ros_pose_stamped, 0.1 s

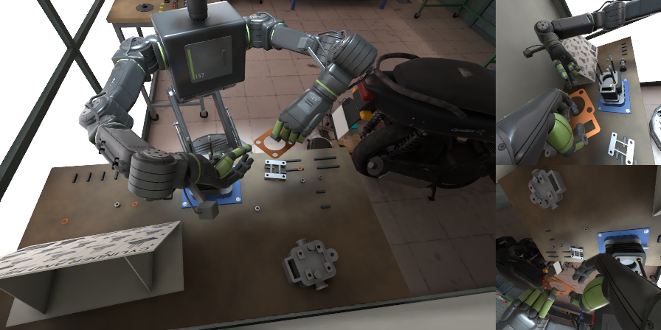R 557 -83 1073, -32 95 -4, 5 -2 -100, 22, tips 15 28 124, 23 65 125, 6 65 125, -10 40 66, -22 39 60. L 535 36 1058, -11 -5 -99, -27 96 -2, 8, tips 18 -30 107, 18 -62 108, 6 -45 63, -10 -43 56, -22 -42 51. Base. Camera 829 -229 1498, -48 27 -83, 44 90 3
right_pose: {position: {x: 0.5567, y: -0.0831, z: 1.0731}, orientation: {x: -0.708, y: -0.133, z: 0.098, w: 0.687}}
right_gripper: {position: 0.0216}
right_thumb: {thumb_x: 0.0152, thumb_y: 0.0284, thumb_z: 0.1244}
right_index: {index_x: 0.0233, index_y: 0.0648, index_z: 0.1251}
right_middle: {middle_x: 0.0062, middle_y: 0.0652, middle_z: 0.1254}
right_ring: {ring_x: -0.0099, ring_y: 0.0403, ring_z: 0.0661}
right_little: {little_x: -0.0216, little_y: 0.0389, little_z: 0.0597}
left_pose: {position: {x: 0.5346, y: 0.0363, z: 1.0584}, orientation: {x: 0.136, y: -0.989, z: 0.017, w: 0.059}}
left_gripper: {position: 0.0082}
left_thumb: {thumb_x: 0.0176, thumb_y: -0.0303, thumb_z: 0.1066}
left_index: {index_x: 0.0177, index_y: -0.0623, index_z: 0.1084}
left_middle: {middle_x: 0.0065, middle_y: -0.0446, middle_z: 0.0627}
left_ring: {ring_x: -0.0100, ring_y: -0.0430, ring_z: 0.0563}
left_little: {little_x: -0.0219, little_y: -0.0417, little_z: 0.0509}
base: {forward: 0.0000, left: 0.0000, turn_left: 0.000}

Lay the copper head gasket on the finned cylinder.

right_pose: {position: {x: 0.5619, y: -0.0762, z: 1.0724}, orientation: {x: -0.702, y: -0.105, z: 0.102, w: 0.697}}
right_gripper: {position: 0.0218}
right_thumb: {thumb_x: 0.0150, thumb_y: 0.0279, thumb_z: 0.1250}
right_index: {index_x: 0.0233, index_y: 0.0649, index_z: 0.1252}
right_middle: {middle_x: 0.0061, middle_y: 0.0653, middle_z: 0.1259}
right_ring: {ring_x: -0.0099, ring_y: 0.0404, ring_z: 0.0668}
right_little: {little_x: -0.0210, little_y: 0.0390, little_z: 0.0604}
left_pose: {position: {x: 0.5339, y: 0.0365, z: 1.0608}, orientation: {x: 0.127, y: -0.990, z: 0.017, w: 0.061}}
left_gripper: {position: 0.0000}
left_thumb: {thumb_x: 0.0174, thumb_y: -0.0333, thumb_z: 0.1044}
left_index: {index_x: 0.0188, index_y: -0.0555, index_z: 0.1051}
left_middle: {middle_x: 0.0065, middle_y: -0.0447, middle_z: 0.0627}
left_ring: {ring_x: -0.0101, ring_y: -0.0432, ring_z: 0.0562}
left_little: {little_x: -0.0213, little_y: -0.0409, little_z: 0.0513}
base: {forward: 0.0000, left: -0.0001, turn_left: 0.000}
